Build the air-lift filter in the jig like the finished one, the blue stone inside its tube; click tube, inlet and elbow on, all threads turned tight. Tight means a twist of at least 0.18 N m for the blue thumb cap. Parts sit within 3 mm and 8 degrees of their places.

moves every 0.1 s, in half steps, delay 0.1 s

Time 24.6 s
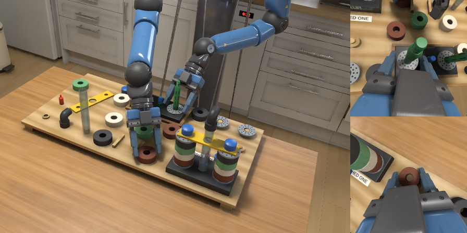C537 R494670430517576438404500473057e486599542 L514668486460571442418500557067e605611559

R499472504500504500492 L501486502
R498446514500508500500 L507474506501502498500
R496430536500514500500 L525462515503508497500
R494424559500518500500 L547452519507514496500
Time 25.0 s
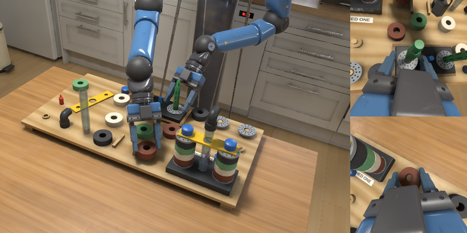C537 R493664432515577438403500476057e487601547 L514665486460572443418500557068e606611560

R493428577500520500500 L565446504508518492500
R492438587500520500500 L575442484508520492500
R491448591500518500500 L574442465508520492500
R491454591500518500500 L570444451507520491500
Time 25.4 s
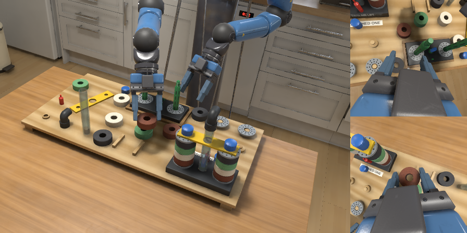C537 R492649448506576436400500491057e488609565 L528653487457577453426500567068e609608571

R491458593500518500500 L568448442507520491500
R490460595502518501500 L569452438507518491500
R491462597502518501500 L572456437507520490500
R493464598500518500500 L569464438507520490500
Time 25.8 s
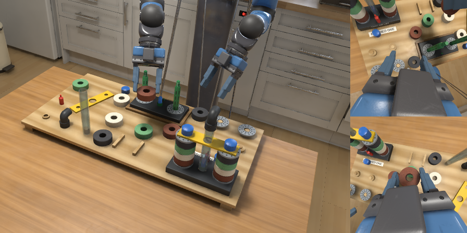C537 R489639468497577436400500504057e488613584 L543642476455582464437500578068e594611571

R493470600500518500500 L558486450507518490500
R491478597500520500500 L538506467505514491500
R491494576500518500500 L519508485
R494508552500514500500 L505502495
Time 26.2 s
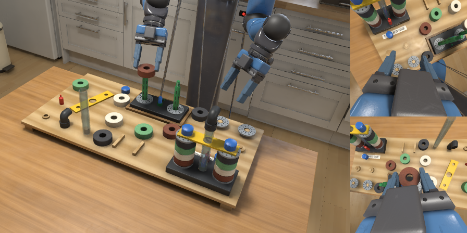C537 R488632490488576437402500519057e487613602 L555638465456586474449500586068e587613556

R497508526 L500500500501500498500
R500504508
R500502500502500501500
R501502498
